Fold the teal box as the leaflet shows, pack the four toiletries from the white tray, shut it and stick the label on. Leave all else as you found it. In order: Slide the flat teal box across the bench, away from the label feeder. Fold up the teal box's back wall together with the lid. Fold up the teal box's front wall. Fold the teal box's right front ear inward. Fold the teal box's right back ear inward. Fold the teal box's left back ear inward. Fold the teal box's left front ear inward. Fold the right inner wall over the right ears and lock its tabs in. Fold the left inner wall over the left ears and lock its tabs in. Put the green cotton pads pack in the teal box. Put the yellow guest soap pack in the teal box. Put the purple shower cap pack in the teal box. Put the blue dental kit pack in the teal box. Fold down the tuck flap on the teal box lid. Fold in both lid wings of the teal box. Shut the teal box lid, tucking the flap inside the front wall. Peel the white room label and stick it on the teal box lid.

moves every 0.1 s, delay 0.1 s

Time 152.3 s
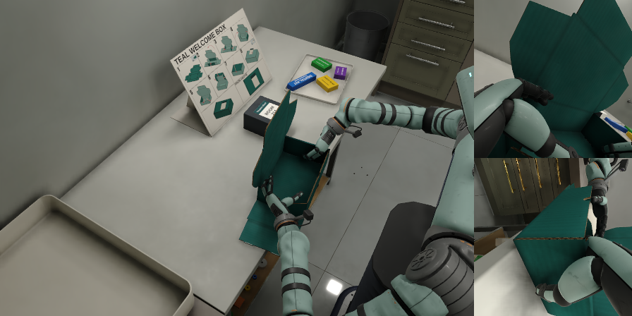C547 R555744485449582523454496411014t513526604i518553605m504553605e657721502 L531729440544517588588514454081t513510603i518412605m503410605e537720318

R501500500 Le510511501
hold
hold
hold
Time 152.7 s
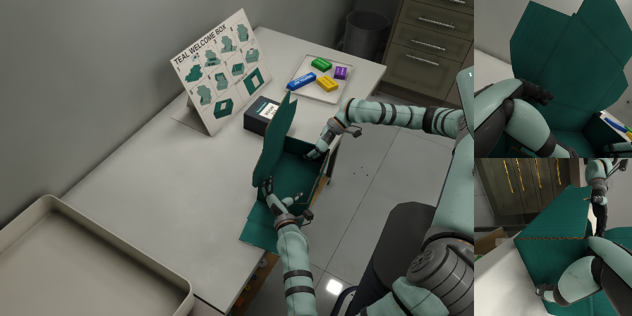C547 R555744486449583523454496411014t513526604i518553605m504553605e657721502 L531729440544517588588514454081t513510603i518412605m503410605e540725318

hold
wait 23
L503495501494497505500t500492501i500505501m500505500e490490502
L505491503489495509500i500505501
L507491503487494511500i500504500m500505500
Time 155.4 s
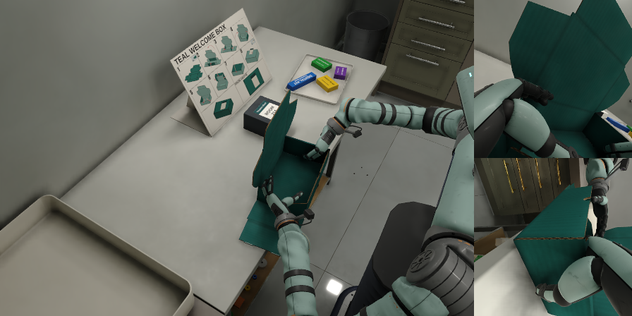C547 R555744486449583523454496411014t513526604i518553605m504553605e657721502 L531729440541521589588515455081t513509604i518413605m503411605e539723318

L506492503487494511500i500500499m500505500
L504495504487494511500i500498498
L503497505486494511500i500497498
L502499505486495511500i500496498
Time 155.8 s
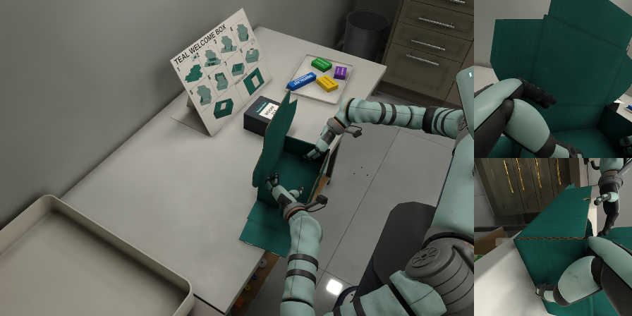C547 R555744486449583523454496411014t513526604i518553605m504553605e657721503 L532727441528544586589522460070t513502604i518421607m503418605e529713322

L502501506487495511500
L501502507487494511500t500495501i500494499m500501500
L501502507487494511500t499500500i500494498
L501501507487494511500i500498498
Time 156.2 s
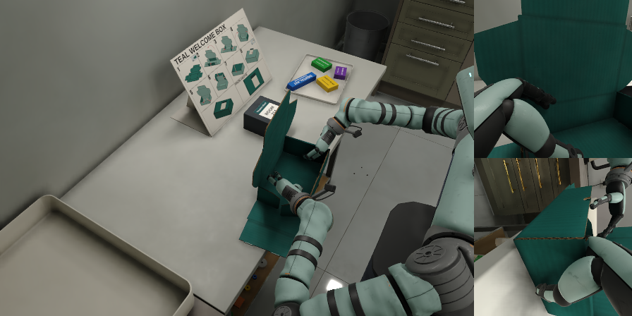C547 R555744486449583523454496411014t513526604i518553605m504553605e657721503 L532728444512564576588529463070t513502604i518420607m503419605e524706332

L502502507486494510500t500502500i500502499
L502502507486494510500t500501500
L501502507487494511500
L501503507487494511500
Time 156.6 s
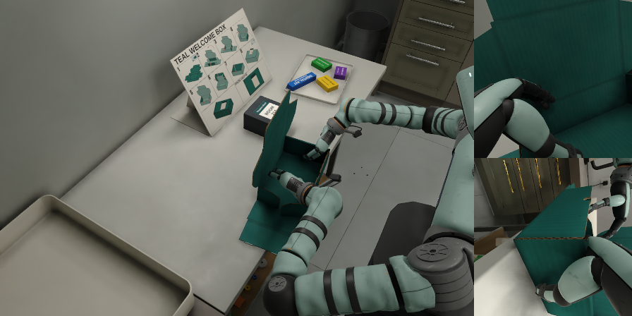C547 R555744486449583523454496411014t513526604i518553605m504553605e657721503 L532730447494578562586535464070t513502604i517419605m503420605e521701345

L501504507487494511500
L501507507488494510500
L500512506490495508500
L500517503494497505500
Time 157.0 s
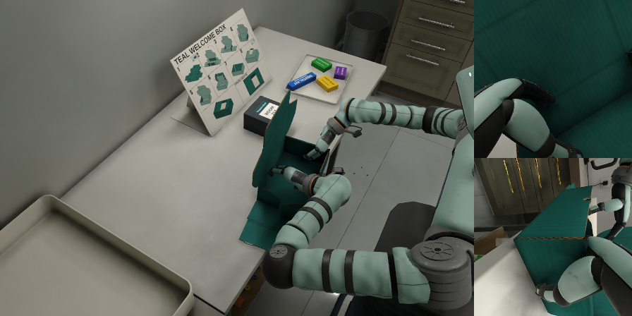C547 R555744486449583523454496411014t513526604i518553605m504553605e657721503 L531733450475586545583543464070t513502604i517419605m503420605e521696360

L500520501
L500517500
L500511499500500500500
L500506498
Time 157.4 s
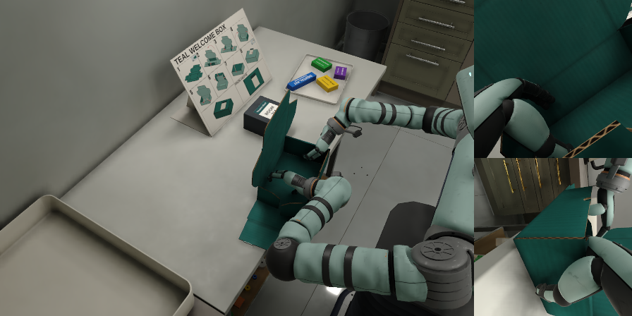C547 R555744486449583523454496411014t513526604i518553605m504553605e657721503 L531742451470587540582544464070t513502604i518419605m503420605e524699363

hold
Lt499503500
Lt499504500
Lt499506499i500499500m500498500
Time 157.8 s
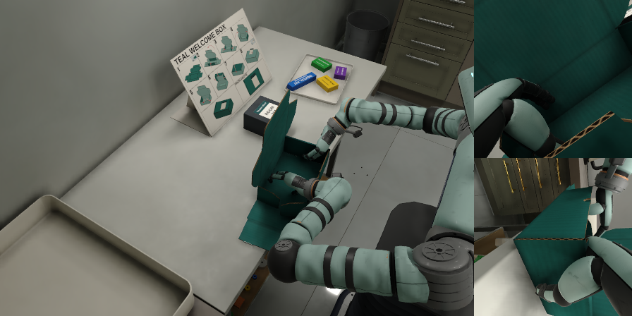C547 R555744486449582523454496411014t513526604i518553605m504553605e657721502 L531742450471587539583543464067t513499605i517419605m503420605e524699363

L497504501t499513498i500494500m500492500
L496504501t499516496i500493499m500491500
L497504501t499517495i500494499
L498504500t498517493
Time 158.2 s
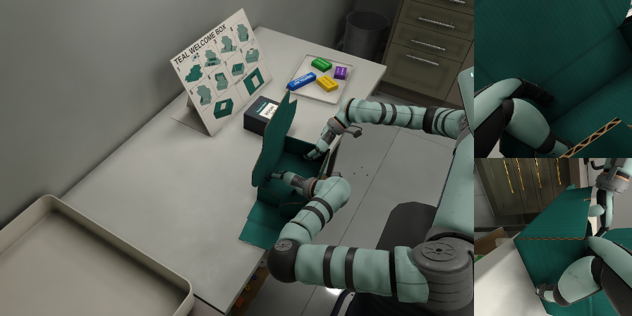C547 R555744486449583523454496411014t513526604i518553605m504553605e657721502 L530742451471588539583543464077t514502605i518413605m503413605e524699363

L499504500t499517493
L498504500t500517493
L498504500t498513494
L498503500
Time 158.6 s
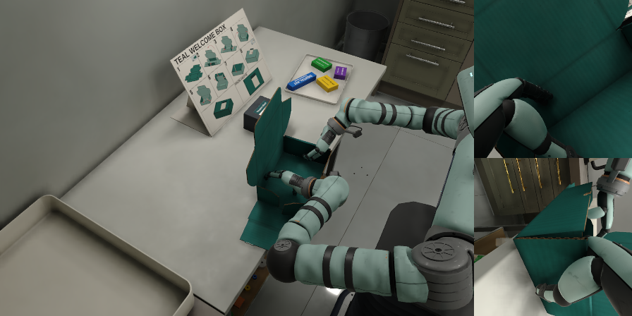C547 R555744486448582523454496411014t513526604i518553605m504553605e657721502 L530741451471588539583543464081t514513602i518411604m503411605e524699363

Lt500507497
Lt501504498m500497500
Lt500502499
Lt499501500
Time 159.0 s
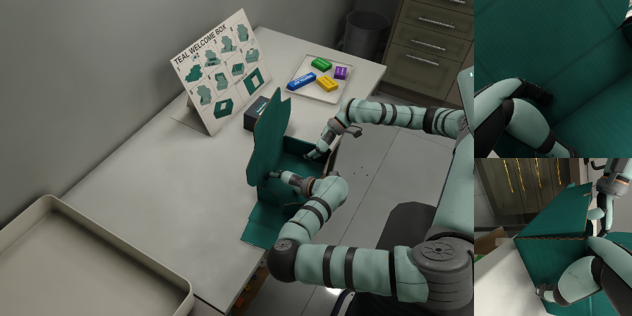C547 R555744486448582523454496411014t513526604i518553605m504553605e657721502 L529742451471587539582544464081t514518600i518411604m503413606e524699363

Lt498499500m500496499
Lt498498501m500495499
Rt500503500i500498500m500498500 Lt498497501
R500500500501498501500t500505500i500496500m500495500 Lt497496502m500495499
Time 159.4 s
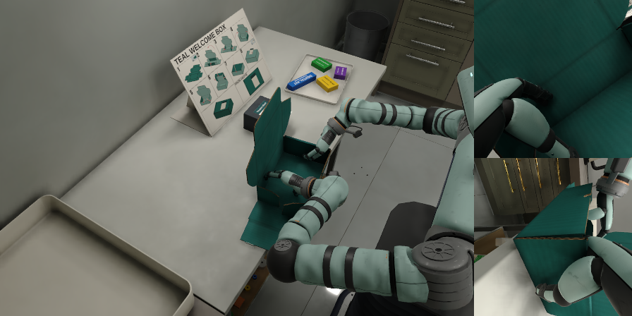C547 R555744486448582523454496411014t513526604i518553605m504553605e657721502 L529742451471587539583543464081t514517600i518411604m503412606e524699363

R499500500501496501500i500496500 Lt497495502m500495499
R499500501500495500500t500505500i500495500m500501500 Lt497493502m500495499
R500500502500496500500t499500500i500495500m500501500 Lt497492502
R500501502500497501500t500505498i500498499m500498499 L499504501500502502500t497491502
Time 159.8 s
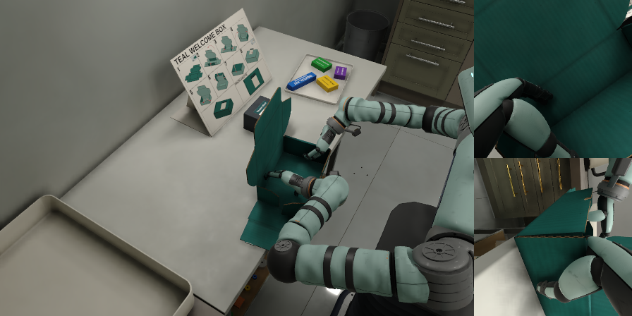C547 R555744486447582521459497409008t513529605i518549606m504551605e657720503 L530741451472588539583543464081t514515601i518411604m503409605e524699363

R501501500500499501500t501510496i500495497m500495498 L501504502501504502500m500501500
R503501499500501500500t501516494i499494497m500494498 L502504502501505502500t496495501m500503500
R506500498500502501500t501515495 L502503503501505502500t497495501
R509500497500503501500m500497499 L503503503501505502500
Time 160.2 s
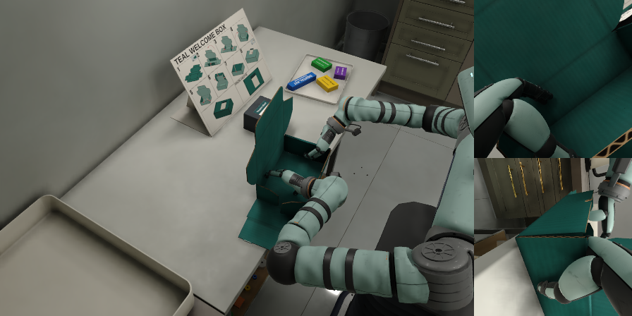C547 R556744486448582522458497409005t513530604i517547605m503548604e657720503 L531741452474588540581543459081t512510603i518411604m503409605e523699362

R509500497500503501500t502514495 L503503503501505502500t498496501m500501501
R509500497499503501500 L503503502501505502500
R509500497499503501500 L502503502501505501500t500496501
R508500497500503502500 Lt500496501
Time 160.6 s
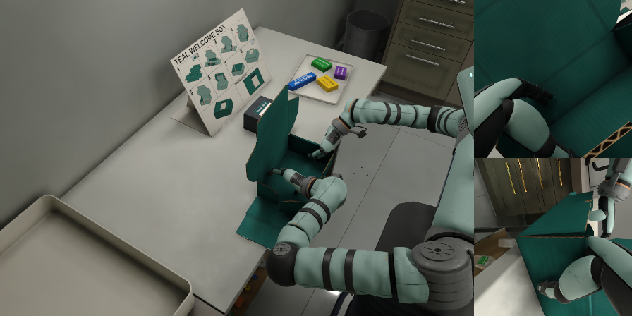C547 R559744485449583525453497412005t512530604i517547605m503548604e661720503 L532741453477588542577543453081t511508603i518411604m503410605e523700361

R508500496500503502500
R509500496500503501500 L499503500t500496501
R509501497499503501500 L499502500
R505502498 L500496499t499495501
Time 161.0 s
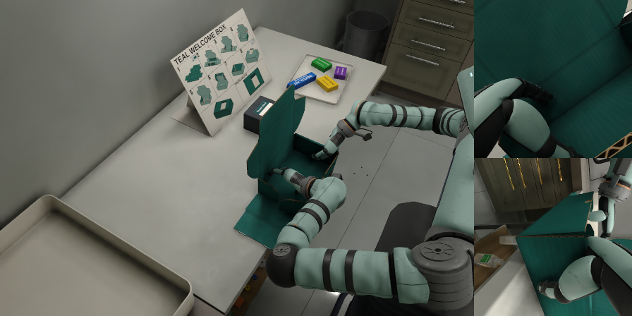C547 R563744485451582528447497415005t512530604i517547605m503548604e665721502 L533742454478588542577542451081t513508603i518411604m503410606e523700360

R502504498500500501500 L501487498502500501500
R501505499 L503476495505501498500t499501500
R501507499 L505470491508501494500t500505499
L505468488510501491500t501506499
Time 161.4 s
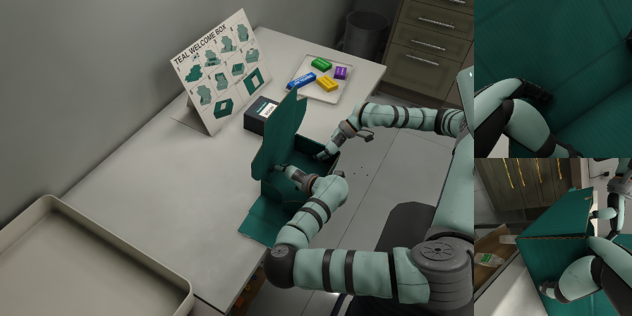C547 R563744484451582529446497416005t511531604i517548605m503548605e666721501 L534735452480586546577543453081t512505604i518411604m503411606e522698359

R501506499 L504469485511501490500
L500473479511501490500
L496479472511501489500
R501503499 L493487465511502489500e501500445
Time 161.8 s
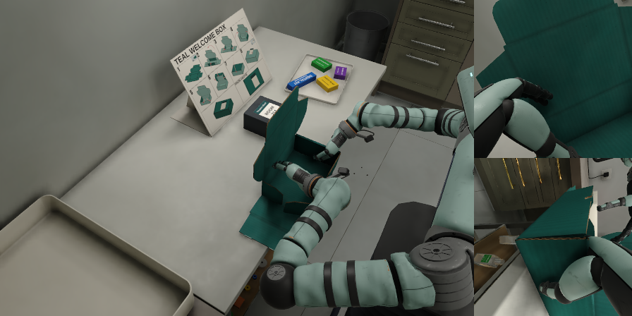C547 R563744484450582528446497416005t511531604i517548605m503549605e666721501 L535722445494580560583537459081t513510603i518411604m503411606e519696347

R501501499 L490492459512502489500e507499437
R500499499 L488494456512501489500e511494433
R501497499 L489495459510501490500e513483441
R501497499 L494497475506501494500e509485465
